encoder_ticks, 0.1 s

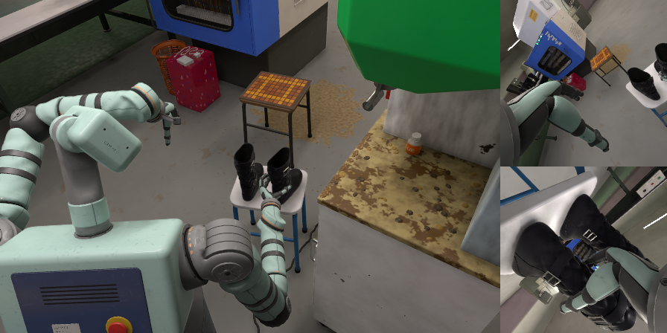R joints 24 16 7 92 -33 -3 -39, 654 -354 534, 78 -62 -6, 62 79 -1, 76, tips 13 -5 104, 18 83 106, 4 84 105. L joints 132 35 -69 101 107 -121 125, 575 -64 869, 8 5 -100, -99 11 -7, 81, tips 13 10 103, 18 -89 104, 3 -89 105. Torso joints 24. Camera -232 -350 1509, 71 7 -71, 0 -100 -10
2324,2234,2130,3095,1673,2019,1602,76,13,-5,104,18,83,106,4,84,105,3551,2450,1261,3192,3270,676,3467,81,13,10,103,18,-89,104,3,-89,105,24

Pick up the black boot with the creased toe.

2298,2218,2125,3129,1669,2012,1597,75,13,-6,104,18,84,105,4,84,105,3516,2422,1257,3207,3170,689,3396,81,13,10,103,18,-89,104,3,-89,105,24
